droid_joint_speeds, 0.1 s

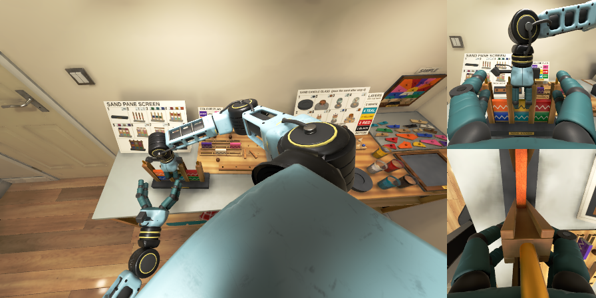R joints 58 33 -84 87 -119 77 -75, 471 -140 128, 3 -3 -100, 66 -75 4, 22, tips 18 -19 131, 19 19 130, -19 19 130, -19 -19 130. L joints 20 37 -80 105 77 32 43, 398 -54 249, 65 -75 9, -75 -66 0, 110, tips 19 63 131, 19 -63 131, -19 -63 131, -19 63 131. Torso joints 872. Base. Head -49 55. Camera 101 -54 761, 37 -43 -82, -75 -66 0

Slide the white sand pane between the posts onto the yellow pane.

[0.07, 0.07, 0.04, 0.14, 0.06, 0.12, 0.03, 0.80, 0.000, 0.000, 0.000, 0.000, 0.000, 0.000, 0.000, 0.000, 0.000, 0.000, 0.000, 0.000, 0.00, 0.00, 0.00, 0.00, 0.00, 0.00, 0.00, 0.02, 0.000, 0.000, 0.000, 0.000, 0.000, 0.000, 0.000, 0.000, 0.000, 0.000, 0.000, 0.000, 0.000, 0.000, 0.000, 0.00, 0.00, 0.00]
